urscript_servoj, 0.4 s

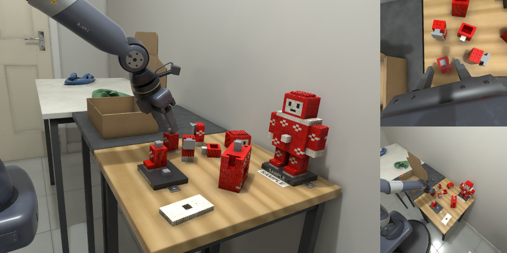R joints 7 18 105 15 28 -26, 517 -26 81, 50 6 -86, 13 -99 0, 54. Torso joints 355. Base. Camera 132 -676 321, 55 78 -30, 82 -56 6
servoj([0.1166, 0.3163, 1.8409, 0.2631, 0.4854, -0.4498])
rq_move(130)
set_torso([0.355])
set_base([0.000, 0.000, 0.0000])

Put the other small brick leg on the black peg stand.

servoj([0.1080, 0.4133, 1.8380, 0.3112, 0.3914, -0.4968])
set_base([0.000, 0.000, 0.0001])
